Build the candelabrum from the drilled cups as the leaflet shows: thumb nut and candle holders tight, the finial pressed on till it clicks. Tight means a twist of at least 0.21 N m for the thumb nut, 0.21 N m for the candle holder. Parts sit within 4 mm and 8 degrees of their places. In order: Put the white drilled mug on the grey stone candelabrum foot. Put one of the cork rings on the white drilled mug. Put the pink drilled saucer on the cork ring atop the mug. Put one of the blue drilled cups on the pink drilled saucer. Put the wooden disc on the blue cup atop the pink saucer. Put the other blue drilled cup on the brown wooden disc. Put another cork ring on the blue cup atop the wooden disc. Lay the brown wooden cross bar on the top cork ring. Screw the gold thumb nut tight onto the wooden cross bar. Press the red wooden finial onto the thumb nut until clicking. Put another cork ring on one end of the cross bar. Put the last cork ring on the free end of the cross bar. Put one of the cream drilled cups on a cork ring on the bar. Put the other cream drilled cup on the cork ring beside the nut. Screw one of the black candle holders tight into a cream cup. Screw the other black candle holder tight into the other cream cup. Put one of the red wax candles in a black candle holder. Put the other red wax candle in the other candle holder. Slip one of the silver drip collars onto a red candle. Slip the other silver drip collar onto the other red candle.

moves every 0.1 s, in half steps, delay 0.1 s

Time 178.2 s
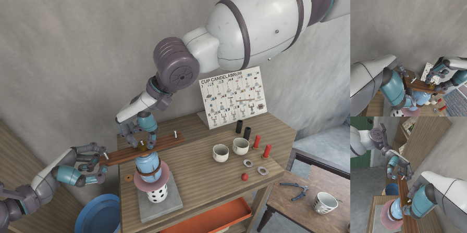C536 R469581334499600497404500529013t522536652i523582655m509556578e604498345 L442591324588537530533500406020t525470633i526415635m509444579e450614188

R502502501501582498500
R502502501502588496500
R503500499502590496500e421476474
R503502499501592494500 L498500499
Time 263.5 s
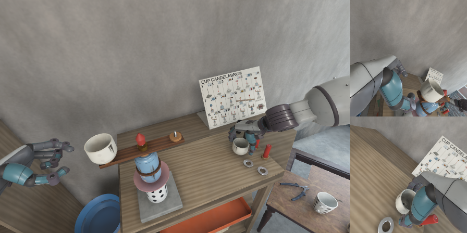C536 R568648385500600499454501589088t521503653i534612655m509612654e681542335 L418582320588537531533500406036t523481642i523403643m509446593e443604195

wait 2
Rt500503500i500497500m500496500
Rt500505500i500495500m500495500
Rm500495500
Rt500504500i500495500m500495500
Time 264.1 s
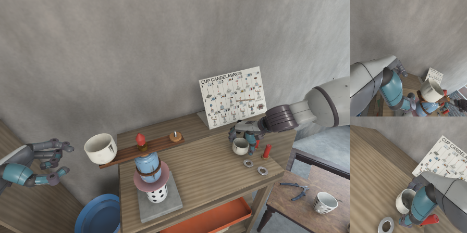C536 R568648385500600500454500589083t521506653i534609655m509609654e681542335 L418582320588537531533500406036t523481642i523403643m509446593e443604195

Rt500504500i500495500m500495500
Rt500504500i500495500m500495500
Rt500504500i500495500m500495500
Rt500504500i500495500m500495500
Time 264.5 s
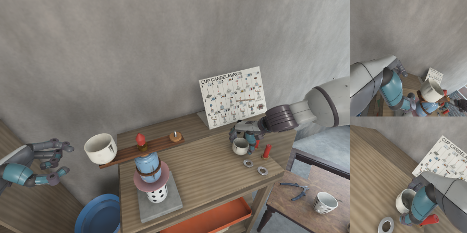C536 R568648385500600500454500589071t522511653i534603655m509603654e681542335 L418582320588537531533500406036t523481642i523403643m509446593e443604195

Rt500504500i500495500m500495500
Rt500499500i499500500m500499500
Rt500507500i499497500m500498500
Rt501515499i499494499m500494499
Rt501522498i499490499m500491498
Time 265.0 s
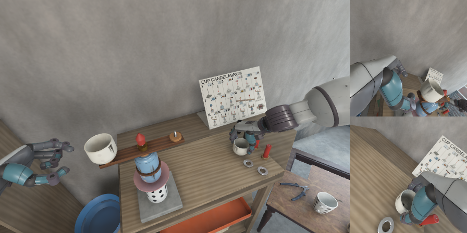C536 R568648385500600499454501589065t522514653i533600655m509599654e681542335 L418582320588537531533500406036t523481642i523403643m509446593e443604195

R500498500t501520498
R500488500t501521498i499488499m499489498
R500476500
R499468502
R498468499m500490498
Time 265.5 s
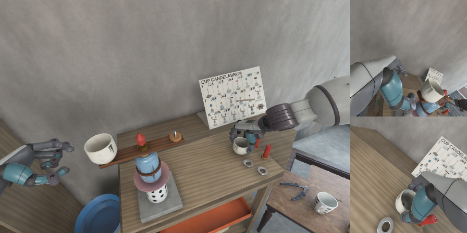C536 R568645385500600500454500589064t522514653i533599655m509598654e682541335 L418582320588537531533500406036t523481642i523403643m509446593e443604195

R498480499
R500492500
hold
hold
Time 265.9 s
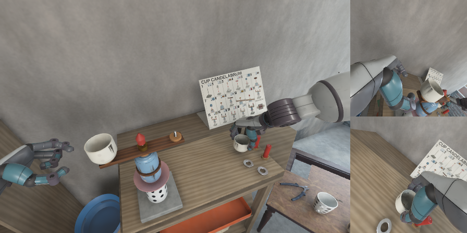C536 R568642385500600499454501589064t522514653i533599655m509598654e683540334 L418582320588537531533500406036t523481642i523403643m509446593e443604195

R500482500
R500462500
R500432500e515474492
R499412497e519468490
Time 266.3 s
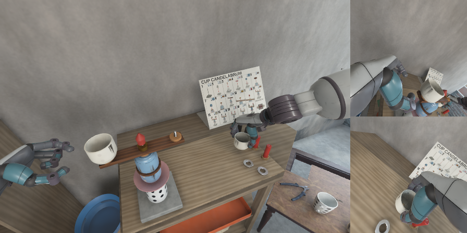C536 R568637385500600500454500589064t522514653i533599655m509598654e684539334 L418582320588537531533500406036t523481642i523403643m509446593e443604195

R491394495e516466491
R484392492e509466496
R466400482t500522497
R450410471
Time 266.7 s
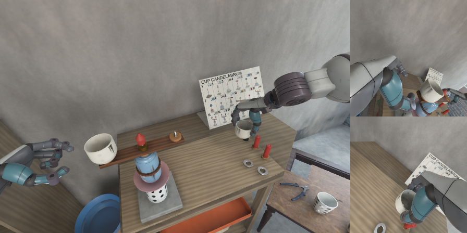C536 R566616384500600500454500589064t522514653i533599655m509598654e687533332 L418582320588537531533500406036t523481642i523403643m509446593e443604195

R431420463
R423432457
R419442452e432474534
R417440451e428468532
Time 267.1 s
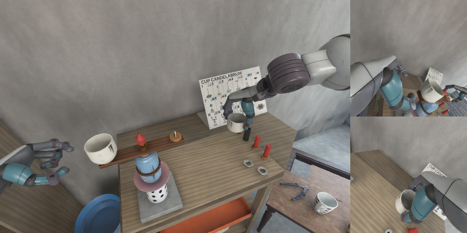C536 R553601376500600499454501589064t521514653i533599655m509598654e680529336 L418582320588537531533500406036t523481642i523403643m509446593e443604195

R416440453e422468531
R416442453e420470530
R417444451e420472527
R417442451e417470524
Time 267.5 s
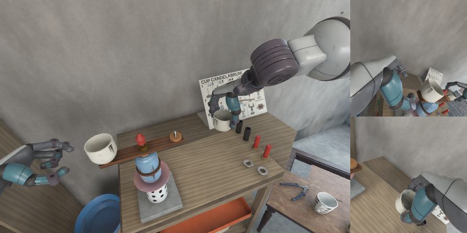C536 R534588365500600499454501589064t521514653i533599655m509598654e661521344 L418582320588537531533500406036t523481642i523403643m509446593e443604195

R416438453e414464520
R419444452e412464517
R419444452e411466514
R416440453e411462509
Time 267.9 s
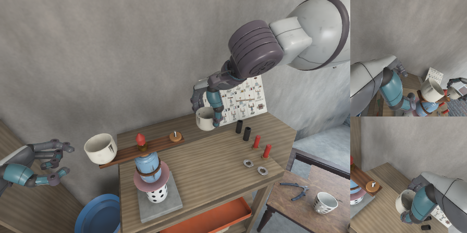C536 R519577357500600499454501589064t521514653i533599655m509598654e648516347 L418582320588537531533500406036t523481642i523403643m509446593e443604195

R419444452e409464506
R418440454e411462500
R418446454e407464496
R426458456e415470493
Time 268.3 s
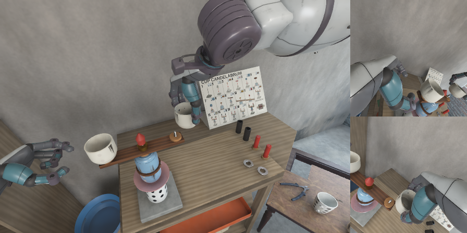C536 R500564346500600499454501589064t521514653i533599655m509598654e625506348 L418582320588537531533500406036t523481642i523403643m509446593e443604195

R452488470
R481514490
R500522500
R504510502
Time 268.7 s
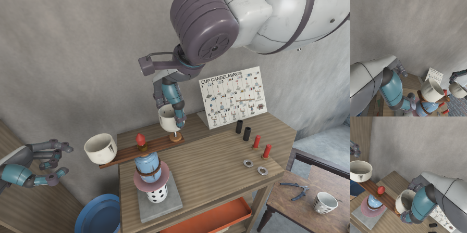C536 R493564342501600499454501589064t521514653i533599655m509598654e618505348 L418582320588537531533500406036t523481642i523403643m509446593e443604195

hold
hold
hold
hold
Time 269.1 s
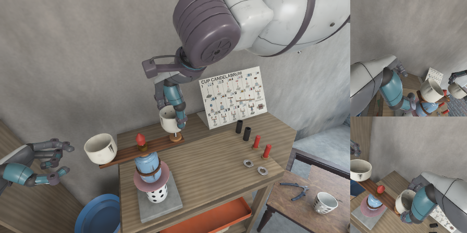C536 R493565343500600499454501589064t521514653i533599655m509598654e618506348 L418582320588537531533500406036t523481642i523403643m509446593e443604195

R500502500
R502506501
R502510501
R500512500499500497500
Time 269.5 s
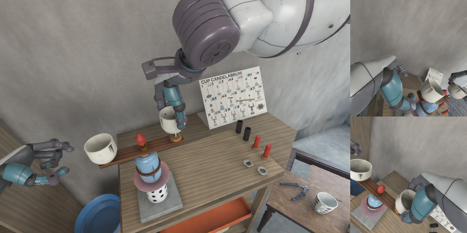C536 R493566343500600499454501589064t521514653i533599655m509598654e618506348 L418582320588537531533500406036t523481642i523403643m509446593e443604195

R500512500
R500512500
R501512498
R501508498
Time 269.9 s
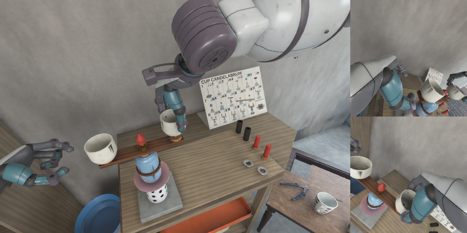C536 R493568343501600499454502589064t521514653i533599655m509598654e617508348 L418582320588537531533500406036t523481642i523403643m509446593e443604195

hold
hold
R500508500
R499514502
R499518502
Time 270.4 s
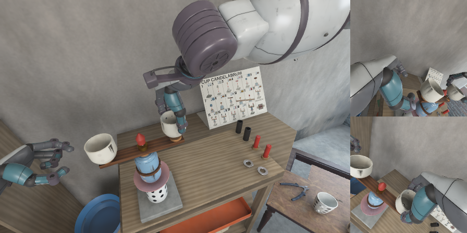C536 R494569342501600499454502589064t521514653i533599655m509598654e617508349 L418582320588537531533500406036t523481642i523403643m509446593e443604195

R500514500
hold
hold
hold
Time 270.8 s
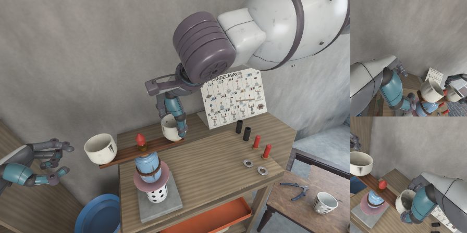C536 R494573343501600499454502589064t521514653i533599655m509598654e617510349 L418582320588537531533500406036t523481642i523403643m509446593e443604195

R500500500500502500500t501516498i500492499m500492498
Rt500505500i500497500m500497500
Rt500499500i500501500m500501500
hold
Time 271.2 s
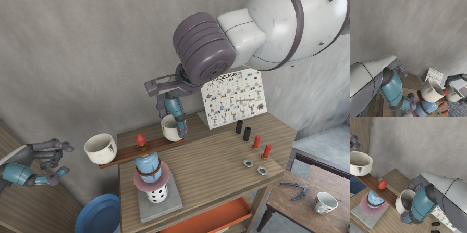C536 R494573343501600499455502589065t521513653i534599655m509598655e617510349 L418582320588537531533500406036t523481642i523403643m509446593e443604195

Ri500501500m500501500
R500496500t500499500i500501500m500501500
R500484500t500498500i500503500m500503500e501486498
R500468500t500494500i500508500m500508500e502478496
R498440499t500492500i500510500m500510500e501468494
